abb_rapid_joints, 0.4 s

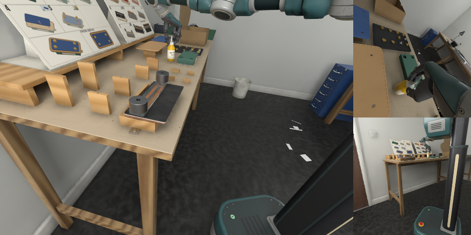R joints 73 62 -51 25 30 -108 110, 369 -738 903, -1 0 -100, -92 -40 1, 17, tips 15 31 124, 23 62 125, 6 64 125, -10 43 56, -22 42 51. Torso joints 631. Base. Camera 533 197 1075, -20 -80 -57, -98 19 8
MoveAbsJ [72.6,62.2,-51.2,25.2,30.3,-107.8,110.0], vmax, fine, tool0;
g_MoveTo 16.9;
Set_thumb [14.6,31.0,123.9];
Set_index [23.4,62.3,125.1];
Set_middle [5.8,63.5,125.0];
Set_ring [-10.0,43.3,55.8];
Set_little [-21.9,41.6,51.1];
Set_torso [631.2];
Set_base [0.0,0.0,0.0];

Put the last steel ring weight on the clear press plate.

MoveAbsJ [72.5,62.1,-51.2,25.0,30.3,-107.5,110.0], vmax, fine, tool0;
g_MoveTo 2.0;
Set_thumb [15.2,42.0,120.8];
Set_index [22.6,57.0,124.0];
Set_middle [5.6,57.9,123.0];
Set_ring [-10.3,42.7,56.0];
Set_little [-21.3,41.2,51.2];
